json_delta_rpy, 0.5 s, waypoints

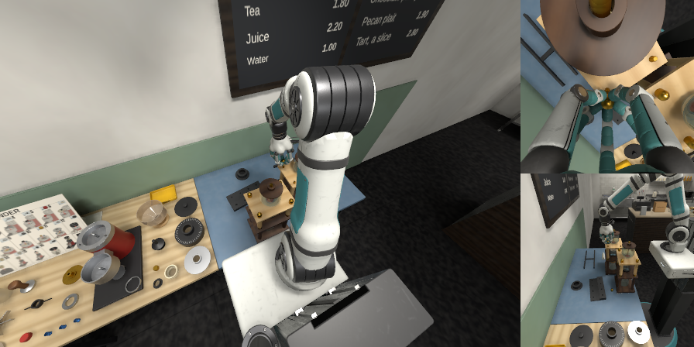R 475 -185 351, -12 -16 -98, 0 99 -17, 15, tips 0 -15 145, 15 -5 145, 9 13 145, -9 12 145, -14 -5 145. Base. Head -25 52. Camera 10 154 972, 56 -26 -79, -42 -91 0

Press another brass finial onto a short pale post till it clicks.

{"arm": {"position": {"x": -2.2, "y": -6.3, "z": -8.4}, "rotation": {"roll": -0.1, "pitch": -0.1, "yaw": 0.0}, "grip": 0.01, "thumb": {"thumb_x": 0.0, "thumb_y": 11.0, "thumb_z": -6.0}, "index": {"index_x": -14.0, "index_y": 3.0, "index_z": -8.0}, "middle": {"middle_x": -9.0, "middle_y": -14.0, "middle_z": -9.0}, "ring": {"ring_x": 10.0, "ring_y": -13.0, "ring_z": -9.0}, "little": {"little_x": 15.0, "little_y": 5.0, "little_z": -9.0}}, "base": {"forward": 0.0, "left": -0.7, "turn_left": 0.0}, "head": {"pan": 0.2, "tilt": -0.3}}
